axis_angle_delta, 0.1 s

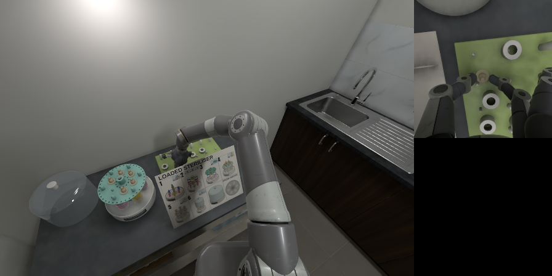R 616 329 47, -7 25 -97, 96 29 1, 25, tips 0 -25 176, 30 123 159, 0 23 178, -30 123 159. Base. Camera 22 155 906, 71 -1 -70, -2 -100 0

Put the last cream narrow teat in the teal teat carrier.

position: 0.0 0.0 0.0; gripper: 1.9; thumb: 0.0 0.6 0.0; index: 0.0 0.2 -0.2; middle: 0.0 -0.5 0.0; ring: 0.0 0.2 -0.2
base: 0.0 0.0 0.0
